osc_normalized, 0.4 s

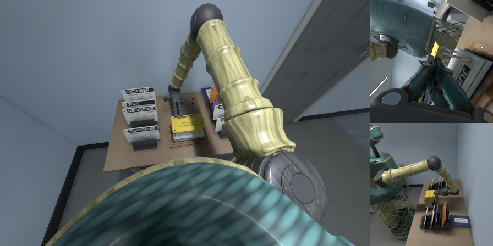R 561 -251 877, -93 36 -5, 5 -2 -100, 2. Base. Head -30 54. Camera 114 -37 1476, 51 -29 -81, -50 -87 0

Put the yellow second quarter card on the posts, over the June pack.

[-0.001, 0.004, -0.055, -0.004, 0.019, -0.014, 1.00, 0.000, 0.000, 0.000, 0.000, 0.000]
